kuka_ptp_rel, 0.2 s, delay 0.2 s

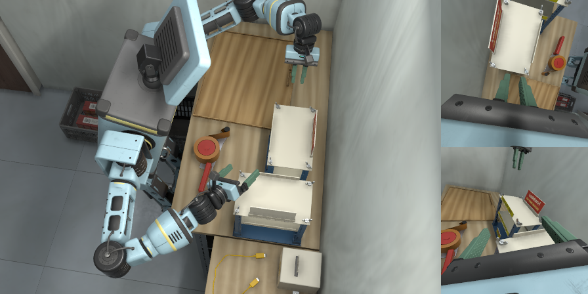R joints 108 86 -87 133 -45 25 -75, 404 -198 341, 43 87 -25, 81 -25 53, 110. L joints 128 32 -83 72 -63 98 -38, 531 158 415, 3 -34 -94, -100 -7 0, 20. Torso joints 483. Base. Camera 507 -849 1778, -12 45 -89, 98 22 -2

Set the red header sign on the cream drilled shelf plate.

R: PTP_REL {A1 -0.04, A2 -0.09, A3 -0.02, A4 -0.12, A5 0.04, A6 0.01, A7 -0.06}
L: PTP_REL {A1 -0.11, A2 -1.29, A3 -0.16, A4 -3.27, A5 -0.45, A6 0.58, A7 -1.97}
